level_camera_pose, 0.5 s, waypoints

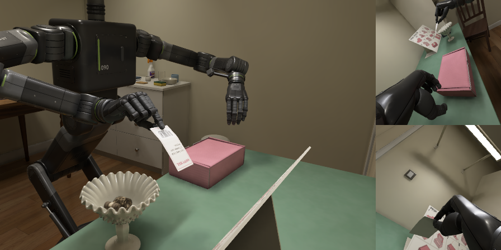R -61 200 645, 74 50 -45, 42 -86 -28, 0, tips 15 41 124, 17 50 125, 6 45 62, -10 43 56, -22 41 51. L 166 288 1034, -1 99 -11, 12 11 99, 40, tips 15 -19 124, 21 -74 126, 4 -74 125, -12 -75 122, -28 -77 109. Base. Camera 1209, 1 29 96, 100 -3 0
R485550411574550455542414472000t500500500i500500500m500500500r500500500l500500500 L542572508499599489512511599040t500500500i500500500m500500500r500500500l500500500 B500500500

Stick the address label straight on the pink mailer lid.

R494555445571546448536411470000t503515494i503484492r500500499l501499500 L541572503499600492526508596040t500500499i500500499r500499500
